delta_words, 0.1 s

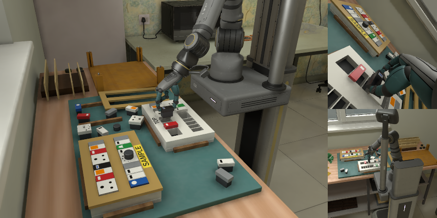R 7 412 807, 0 100 0, -93 0 -38, 24, tips 14 14 105, 13 64 105, 5 37 52. Base. Camera 1321, 0 46 89, 100 0 0

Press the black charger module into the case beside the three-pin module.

R left 1 down 2 away 2 cw 2 close 15t501516498i501484497m500500500 B500500500
